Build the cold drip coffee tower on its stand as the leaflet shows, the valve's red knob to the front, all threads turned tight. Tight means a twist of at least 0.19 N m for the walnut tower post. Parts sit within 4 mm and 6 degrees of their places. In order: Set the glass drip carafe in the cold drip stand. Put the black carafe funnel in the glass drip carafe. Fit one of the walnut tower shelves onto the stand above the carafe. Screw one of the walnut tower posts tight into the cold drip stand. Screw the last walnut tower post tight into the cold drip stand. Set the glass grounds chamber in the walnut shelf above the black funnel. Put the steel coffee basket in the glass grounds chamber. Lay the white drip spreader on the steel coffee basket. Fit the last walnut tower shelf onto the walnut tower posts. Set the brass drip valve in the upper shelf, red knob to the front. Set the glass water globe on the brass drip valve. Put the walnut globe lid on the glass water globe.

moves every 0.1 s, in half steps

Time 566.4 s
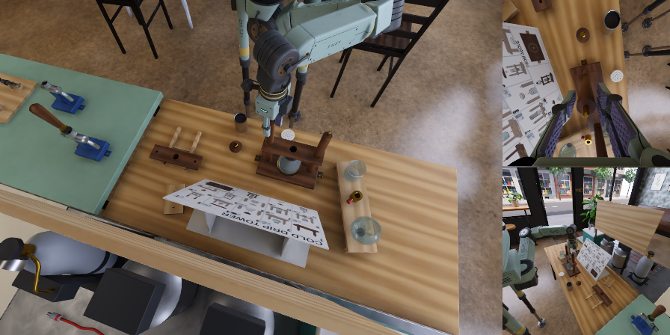C567 R506647342500600500543500590035e576602396

R500500500500388500500e502502502
R500500500500388500500e501508496
R498500500500390500500e502504498
R500500500500388500500e502506498
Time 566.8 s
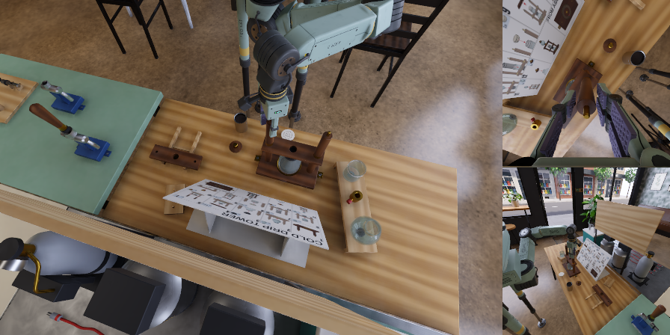C567 R506647342500600500466500594035e577603396

R500500500500388500500e500500502
R500500500500386500500e500500500
R502500500500386500500e500500500
R500500500500386500500e500496502
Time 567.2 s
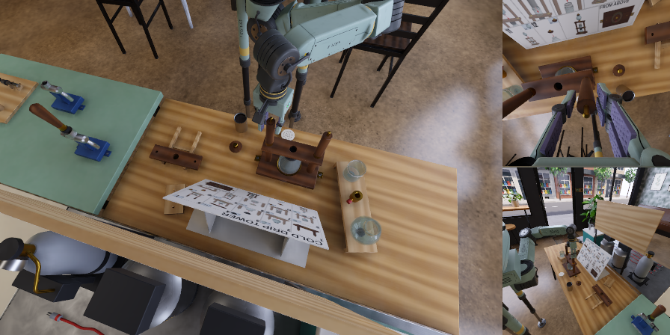C567 R506647342500600500413500549035e577603396

R500500500500386500500e500502500
R500498500500390500500e500500500
R500500500500388500500e500500500
R500500500500386500500e500500500
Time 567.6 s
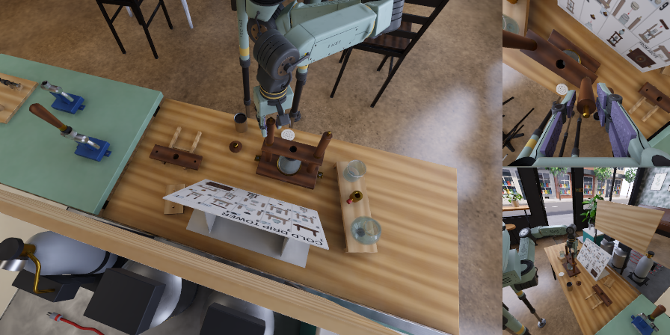C567 R506647342500600500408500462035e577602396

R500500500500386500500e500496502
R500500500500386502500e502502500
R500500500500388502500e500498502
R500502500500390500500e500500500
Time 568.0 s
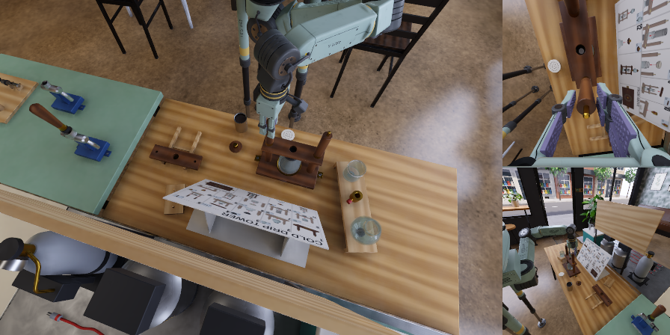C567 R506647342499600499463499407035e577602397

R500500500500386500500e498500498
R500500500500392500500e498500498
R500500500500430500500
R500500500500474500500
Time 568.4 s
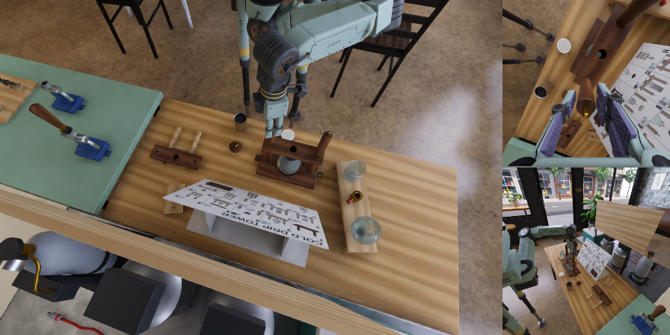C567 R506647342500600499523499403035e576602397

hold
R500500500500500502478
hold
hold
